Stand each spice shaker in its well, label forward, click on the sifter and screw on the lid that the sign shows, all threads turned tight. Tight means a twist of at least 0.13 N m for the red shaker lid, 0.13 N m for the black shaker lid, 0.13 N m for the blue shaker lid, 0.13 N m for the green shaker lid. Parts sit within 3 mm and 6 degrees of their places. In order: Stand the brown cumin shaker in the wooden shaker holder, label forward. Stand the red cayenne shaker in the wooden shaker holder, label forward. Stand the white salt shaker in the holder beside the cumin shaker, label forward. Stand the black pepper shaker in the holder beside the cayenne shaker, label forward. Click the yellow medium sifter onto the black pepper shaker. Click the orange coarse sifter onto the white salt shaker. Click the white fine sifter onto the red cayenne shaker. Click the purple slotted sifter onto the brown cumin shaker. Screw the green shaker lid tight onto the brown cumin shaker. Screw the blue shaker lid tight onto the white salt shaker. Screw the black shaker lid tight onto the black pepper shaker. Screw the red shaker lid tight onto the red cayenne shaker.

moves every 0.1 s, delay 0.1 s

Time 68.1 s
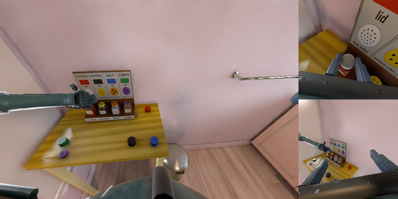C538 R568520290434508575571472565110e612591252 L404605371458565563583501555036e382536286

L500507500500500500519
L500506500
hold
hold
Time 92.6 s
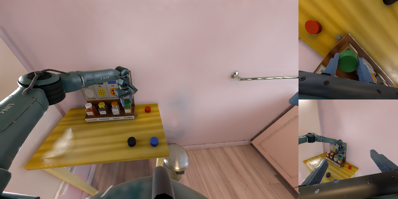C538 R568520290434508575571472565110e611592252 L465611374499600499411499454044e423541315

L501500500500549500500e501499500
L501500500500549500500
L501500500500549500500
L500500500500545500500
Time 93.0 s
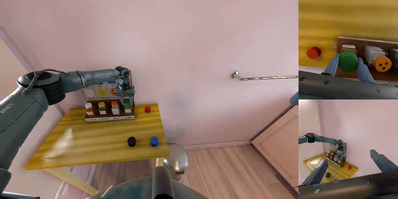C538 R568520290434508575571472565110e612591252 L465610374499600499401499515044e423540315

L500500500500531499500
L500500500500511499510
L501500500500484500508
L501500500500463500500
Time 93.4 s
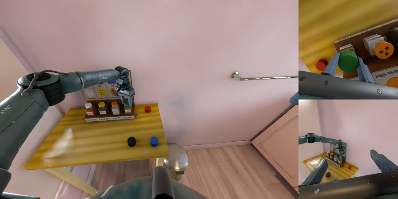C538 R568520290434508575571472565110e612591252 L465610374499600500411499546049e422541314

L500500500500453500500
L499500500500451500500
Re501500500 L500500500500452500500e501495500
L500499500500454500500
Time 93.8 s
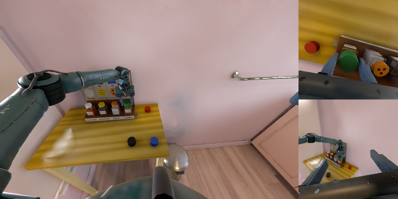C538 R568520290434508575571472565110e612591252 L465610374499600500404499471052e423540315

L500499500500469500500
L500500500500489500490
L500501500500517500500
L500501500500539500500
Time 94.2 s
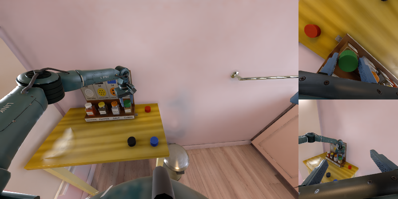C538 R568520290434508575571472565110e612591252 L465610374499600499413499450047e423539315

L500500500500548500500
L500500500500550500497
L500500500500550500500
L500501500500547500500
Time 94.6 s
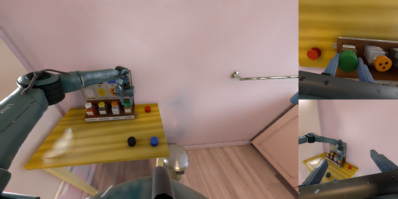C538 R568520290434508575571472565110e612591252 L465610374499600499402499518044e422541315

L501501500500530500500
hold
L501500500500502500505
hold
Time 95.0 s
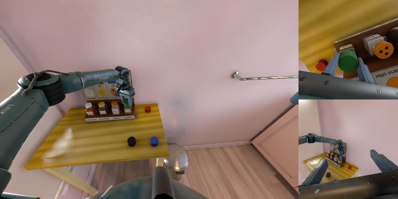C538 R568520290434508575571472565110e612591252 L465610374499600500413499550044e422541315

L501500500500501500517
hold
hold
hold
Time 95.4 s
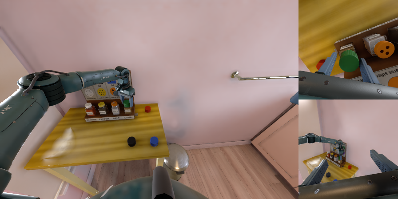C538 R568520290434508575571472565110e612591252 L465610374499600500414499551061e422541314

hold
hold
L501489499
L504478496500499500500
L512475486500497500500
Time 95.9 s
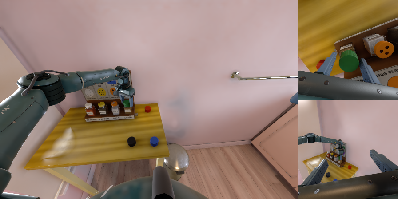C538 R568520290434508575571472565110e612591252 L466609373499600500414499551061e422541314

L521481474500494500500e494483497
L528489465500492500500
L532498461500491500500
L533507460499490500500
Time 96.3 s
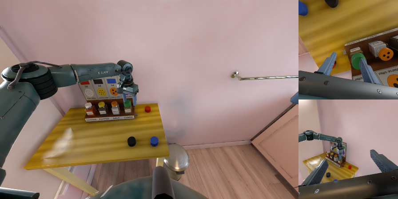C538 R568520290434508575571472565110e612591252 L473600364499600500410499544061e420534313

L532513460499490500500
L532519461500491499500
L532522462500491499500
L531525463499491500500
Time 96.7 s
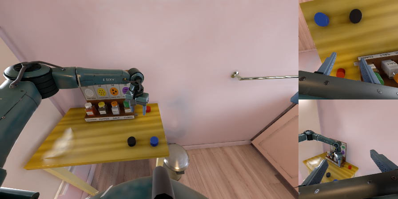C538 R568520290434508575571472565110e612591252 L487605346499600500405499531061e422534314

L530526464499492500500
L529528465500492500500
L527529467500492500500
L523526472500493499500
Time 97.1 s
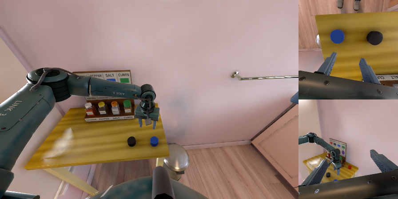C538 R568520290434508575571472565110e612591252 L500616330499600500402499519061e430539316

L517520479500495499500
L509511489500497500500
hold
hold
